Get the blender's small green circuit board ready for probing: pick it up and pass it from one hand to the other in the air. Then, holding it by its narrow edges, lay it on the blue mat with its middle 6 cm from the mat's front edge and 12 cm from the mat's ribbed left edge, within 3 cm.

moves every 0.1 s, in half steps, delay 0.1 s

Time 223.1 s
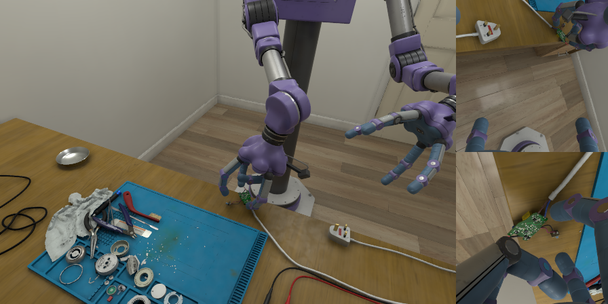C536 R514632380470595493407469479006t500535622i543500679m500560679r458500679 L594596376422559479443419485195t500610679i610500679m500390679r390500679

R486472488503490497500
R479464487503482497500
R478462488503478494500
R475470494503472494500
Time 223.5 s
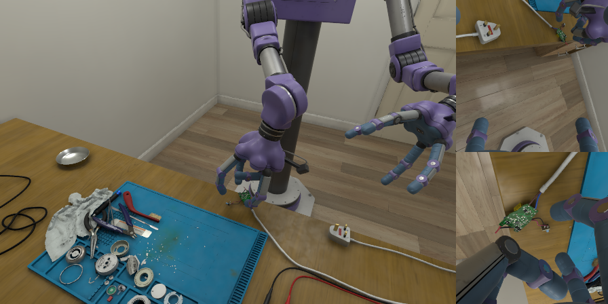C536 R512627378472596493409471472005t500535621i543500679m500560679r458500679 L594596376422559479443419485195t500610679i610500679m500390679r390500679

R470476498503468494500
R467482506503466494500
R466480508502464496500
R467480512501464499500
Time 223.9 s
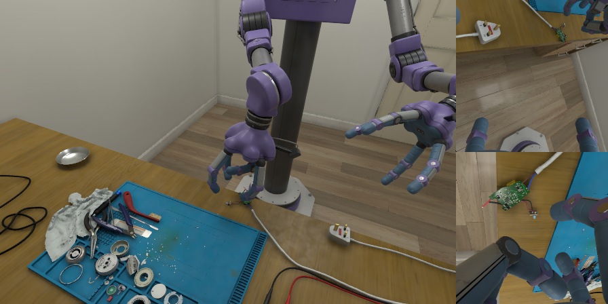C536 R506621377478597489416475451005t500535621i543500679m500560679r458500679 L594596376422559479443419485195t500610679i610500679m500390679r390500679

R468478516501464499500
R471480519501466499500
R474480519501466499500
R477480522503464497500
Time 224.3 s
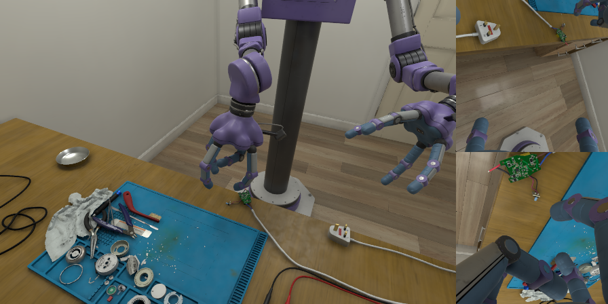C536 R499616380483597484432477431005t500535621i543500679m500560679r458500679 L594596376422559479443419485195t500610679i610500679m500390679r390500679

R480480522504464496500
R485482522506466494500
R488482522506466494500
R489484524506466494500
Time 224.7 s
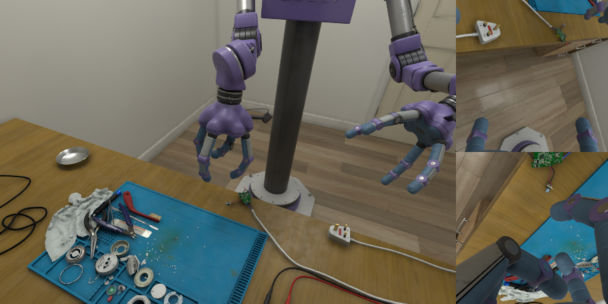C536 R495612385490598482452480415005t500535621i543500679m500560679r458500679 L594596376422559479443419485195t500610679i610500679m500390679r390500679

R488484522506466494500
R490482521504464493500
R492482521503464494500
R492480521502464496500
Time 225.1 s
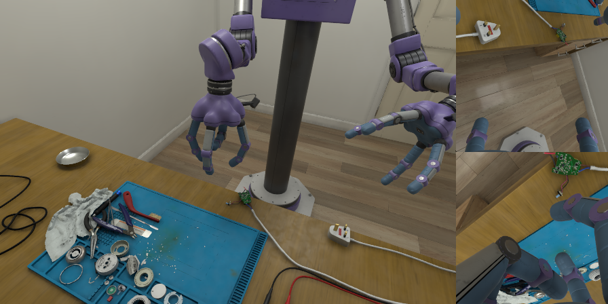C536 R493608390499599484476484404006t500535622i543500679m500560679r458500679 L594596376422559479443419485195t500610679i610500679m500390679r390500679

R492482521502464496500
R490482521500466497500
R490480521500466497500
R492480518500466497500
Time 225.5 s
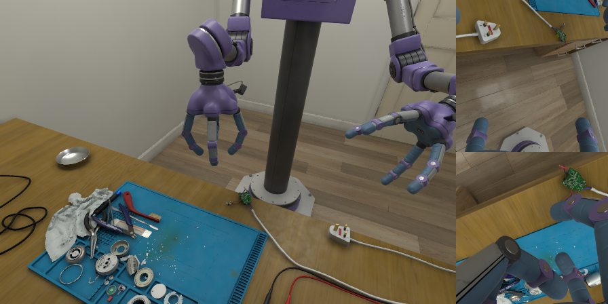C536 R491604395506599485505484401005t500535621i543500679m500560679r458500679 L594596376422559479443419485195t500610679i610500679m500390679r390500679

R494482517499468499500
R493486515499472499500
R495488513499478499500
R497490508499484499500
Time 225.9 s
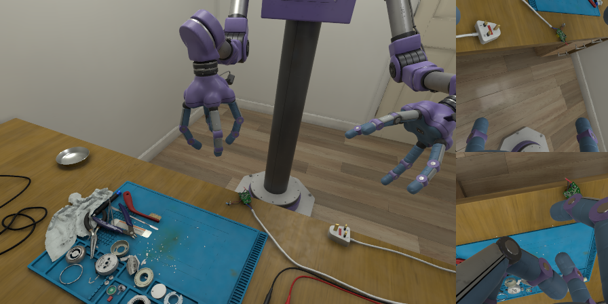C536 R490600398510598485525483405006t500535622i543500679m500560679r458500679 L594596376422559479443419485195t500610679i610500679m500390679r390500679

R498494507499488499500
hold
R499500501
hold
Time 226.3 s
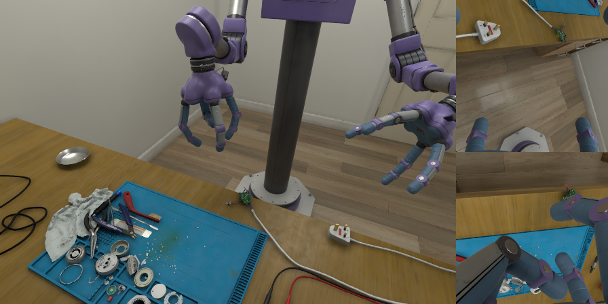C536 R490599400512598485533482407005t500535621i543500679m500560679r458500679 L594596376422559479443419485195t500610679i610500679m500390679r390500679

hold
Rt500495514i492500501m500516500r508500501
Rt500491522m500518501
Ri492500501m500518500r508500501
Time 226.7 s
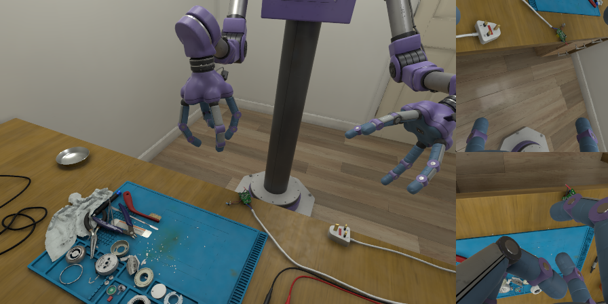C536 R490599400512598485533482407010t500534625i541500679m500563679r459500680 L594596376422559479443419485195t500610679i610500679m500390679r390500679

Ri491500500m500514500r509500500
Ri490500499m500511500r510500499
Ri491500499m500508501
Ri495500499m500507501r505500499
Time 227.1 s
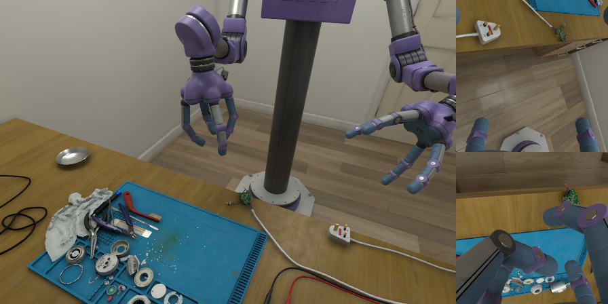C536 R490599400512598485533482407039t500526643i530500680m500584680r470500680 L594596376422559479443419485195t500610679i610500679m500390679r390500679

Rm500506500
Rm500507500
Rm500507500
Rm500506500
